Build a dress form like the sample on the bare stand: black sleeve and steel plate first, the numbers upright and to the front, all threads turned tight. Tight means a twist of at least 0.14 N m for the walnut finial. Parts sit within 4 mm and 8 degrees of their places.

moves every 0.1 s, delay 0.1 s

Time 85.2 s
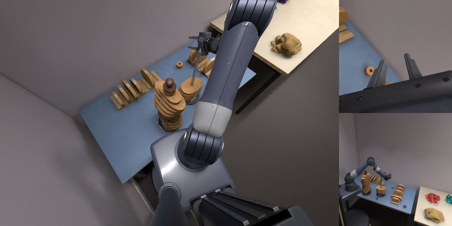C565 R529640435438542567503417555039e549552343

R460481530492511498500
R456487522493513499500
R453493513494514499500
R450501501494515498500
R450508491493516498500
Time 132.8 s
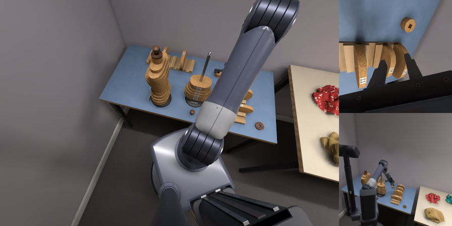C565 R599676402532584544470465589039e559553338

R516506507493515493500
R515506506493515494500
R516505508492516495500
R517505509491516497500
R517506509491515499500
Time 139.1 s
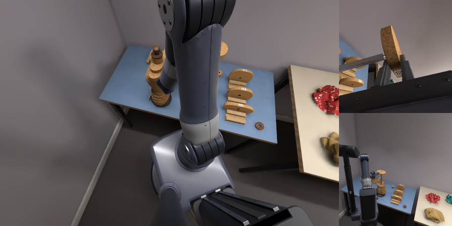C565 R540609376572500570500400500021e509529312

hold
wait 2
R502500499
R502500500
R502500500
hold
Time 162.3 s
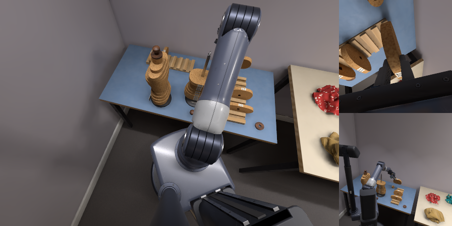C565 R604659422560580510528467590021e549564351

R460462495512502496500
R460463495512502496500
R458462494513501495500
R458462493513501495500
R459463491513501496500
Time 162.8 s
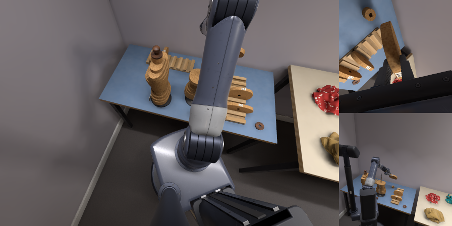C565 R579636419567568528526443578021e532543337

R461465489513501496500
R461464486514500495500
R462465483514500495500
R463465478515499495500
R465468473516499495500
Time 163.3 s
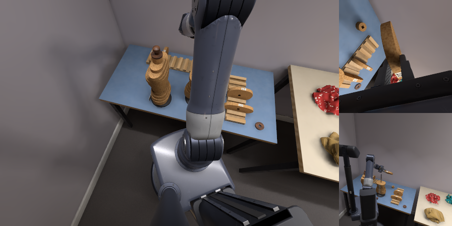C565 R560619413572555543520424562021e523533324

R468470467517499495500
R470473463518498495500
R475478460518498495500
R479484459517498495500
R484492458517498495500
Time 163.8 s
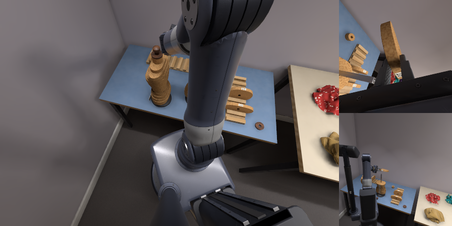C565 R543605394574531560510407535021e517525305

R488499457518497495500
R493507462517497495500
R497513471515498495500
R498514481513498496500
R499512491509499498500
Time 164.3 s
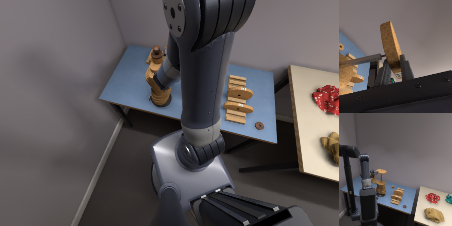C565 R537607375571504570501400505021e512525304

R501507497504500499500
hold
R502500499
hold
hold
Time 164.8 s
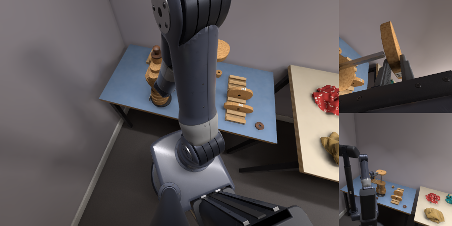C565 R537609373571499570499400499021e507529311

hold
R501500500
R502500500
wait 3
R500508500
R500515500
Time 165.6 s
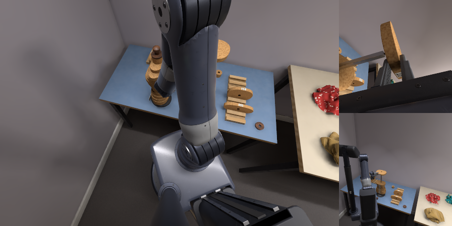C565 R538610373571499570499400499021e507529311

R500516500
R501512500499500500500
R501510500
R501509499
hold
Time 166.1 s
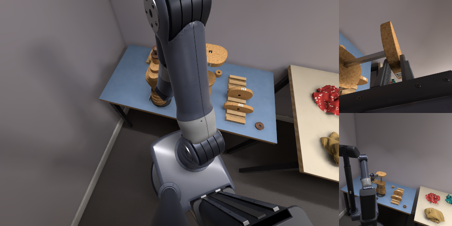C565 R538617373571500570499400500021e503534319

hold
hold
R501510500
R501522500
R500533500
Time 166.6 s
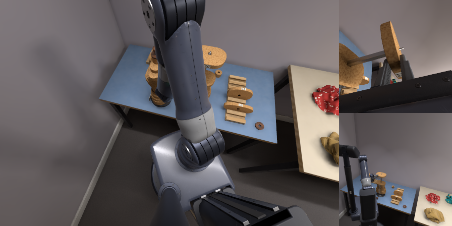C565 R538621374571500571499400500021e501536322

R500538499
R501541499
R501541499500500501500
R501534499
R501525499
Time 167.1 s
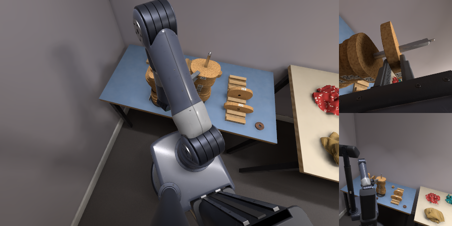C565 R538642373571500571500400500021e491557341

R501519499
R501515499500500500510
R501508499500500500505
hold
hold
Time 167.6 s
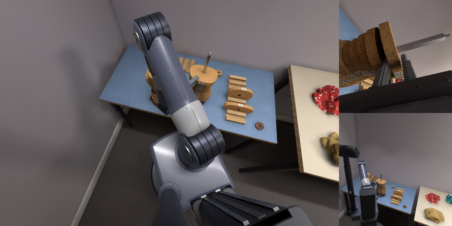C565 R538650373571500571500400500026e487568347

R500500500
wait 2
R493499492
R486499484500500500513
R484500481497500501500
R488500483493501502500
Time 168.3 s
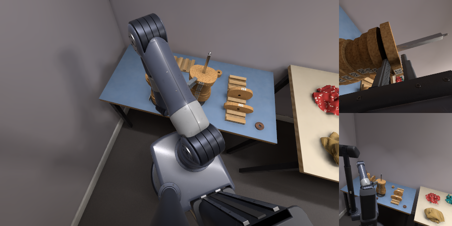C565 R535650370571500571500400500027e482568344

R498499485489502503500
R507498487485502504500
R516497489482502504500
R522496491482502504500
R528495492483502504500
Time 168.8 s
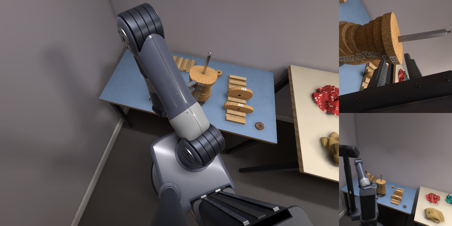C565 R535650363572520566506403523039e484555335

R531495493483502505500
R534495494482502505500
R536496496482502504500
R539498499483502504500
R539499502483501505500
